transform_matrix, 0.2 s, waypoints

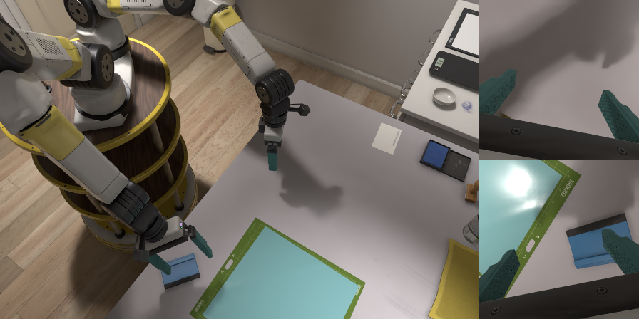R 271 -657 837, 35 -26 -90, -94 -6 -35, 110. L 579 -376 854, 8 -4 -100, -37 -93 1, 110. Camera 352 -961 1699, 11 56 -82, 98 -20 -1
right matrix: -0.034 -0.936 0.351 0.271 -0.963 -0.062 -0.261 -0.657 0.266 -0.347 -0.899 0.837; gripper: 0.110
left matrix: 0.925 -0.371 0.079 0.579 -0.369 -0.929 -0.040 -0.376 0.088 0.008 -0.996 0.854; gripper: 0.110

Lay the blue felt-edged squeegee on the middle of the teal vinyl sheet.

right matrix: -0.013 -0.951 0.309 0.267 -0.959 -0.075 -0.272 -0.655 0.282 -0.300 -0.911 0.834
left matrix: 0.925 -0.371 0.078 0.579 -0.369 -0.929 -0.039 -0.376 0.087 0.007 -0.996 0.854
